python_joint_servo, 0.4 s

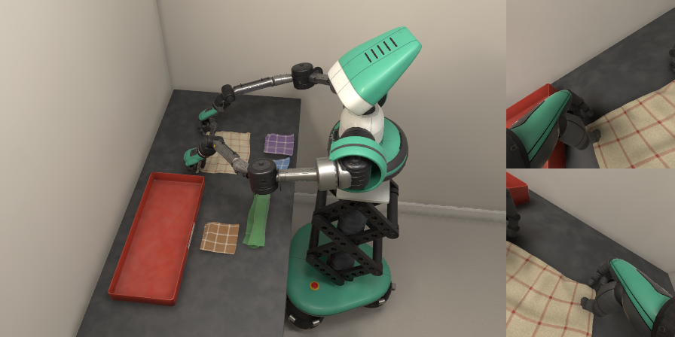R joints 73 36 -76 64 68 -48 28, 664 -186 867, -7 17 -98, 99 10 -6, 14, tips 15 26 125, 16 67 125, 6 44 74, -10 41 65, -22 39 60. L joints 88 15 -103 62 62 -49 70, 653 21 868, -4 -17 -98, -99 -9 6, 16, tips 15 -25 124, 15 -69 125, 7 -44 74, -10 -40 66, -22 -39 60. Torso joints 279. Base. Camera 150 1208 2229, 15 -66 -74, -98 -21 0
right.servo_j([1.277, 0.620, -1.329, 1.115, 1.189, -0.840, 0.484])
right.gripper.move(0.014)
right.move_thumb(0.015, 0.026, 0.125)
right.move_index(0.016, 0.067, 0.125)
right.move_middle(0.006, 0.044, 0.074)
right.move_ring(-0.010, 0.041, 0.065)
right.move_little(-0.022, 0.039, 0.060)
left.servo_j([1.530, 0.270, -1.790, 1.086, 1.080, -0.861, 1.227])
left.gripper.move(0.016)
left.move_thumb(0.015, -0.025, 0.124)
left.move_index(0.015, -0.069, 0.125)
left.move_middle(0.007, -0.044, 0.074)
left.move_ring(-0.010, -0.040, 0.066)
left.move_little(-0.022, -0.039, 0.060)
torso.move(0.279)
base.move(0.000, 0.000, 0.000)

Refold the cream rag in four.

right.servo_j([1.277, 0.606, -1.326, 1.089, 1.183, -0.819, 0.472])
right.gripper.move(0.021)
right.move_thumb(0.015, 0.023, 0.125)
right.move_index(0.015, 0.071, 0.126)
right.move_middle(0.006, 0.043, 0.075)
right.move_ring(-0.010, 0.041, 0.066)
right.move_little(-0.021, 0.039, 0.059)
left.servo_j([1.526, 0.259, -1.788, 1.060, 1.068, -0.845, 1.223])
left.gripper.move(0.025)
left.move_thumb(0.015, -0.020, 0.124)
left.move_index(0.015, -0.074, 0.125)
left.move_middle(0.006, -0.043, 0.074)
left.move_ring(-0.010, -0.041, 0.066)
left.move_little(-0.021, -0.040, 0.059)
